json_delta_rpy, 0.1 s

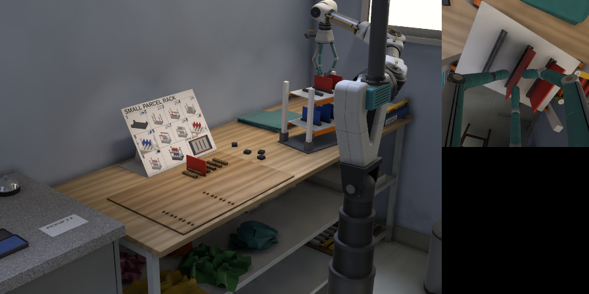R 525 -653 332, 2 -3 -100, -24 -97 2, 25, tips 0 -19 199, 16 9 199, -16 10 199. Base. Camera -732 1627 945, 59 -72 -36, -78 -63 0

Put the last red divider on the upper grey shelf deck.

{"arm": {"position": {"x": 5.7, "y": 21.4, "z": -0.4}, "rotation": {"roll": 0.0, "pitch": 0.0, "yaw": 0.3}}}
